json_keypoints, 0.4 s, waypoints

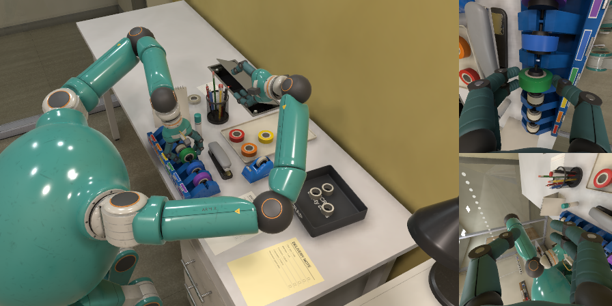R 542 -22 313, -10 91 -39, 3 -39 -92, 48, tips 0 -33 145, 12 32 146, -12 32 146. L 392 40 66, 23 -1 -97, -97 6 -23, 48, tips 0 33 145, 12 -33 147, -12 -32 146. Base. Camera -22 -874 985, 39 62 -68, 85 -53 0
{"right": {"points": [553.9, -131.2, 360.1, 540.8, -8.3, 344.1, 542.6, -34.8, 281.9], "thumb": [0.0, -33.0, 145.0], "index": [11.5, 31.7, 146.3], "middle": [-11.5, 31.8, 146.4]}, "left": {"points": [364.9, 41.6, 183.0, 359.3, 42.5, 58.4, 425.4, 38.3, 74.0], "thumb": [0.0, 32.9, 145.3], "index": [11.5, -32.7, 146.5], "middle": [-11.5, -31.7, 146.2]}, "base": [0.0, 0.0, 0.000]}

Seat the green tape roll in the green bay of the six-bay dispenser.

{"right": {"points": [554.0, -131.2, 360.2, 540.8, -8.1, 344.6, 542.7, -35.0, 281.6], "thumb": [0.0, -33.3, 145.0], "middle": [-11.5, 32.5, 146.5]}, "left": {"points": [365.1, 41.6, 167.9, 366.8, 42.0, 45.0, 418.3, 38.6, 57.1], "thumb": [0.0, 19.3, 142.2], "index": [11.5, -21.0, 144.6], "middle": [-11.5, -22.3, 144.4]}, "base": [0.0, -0.2, 0.000]}
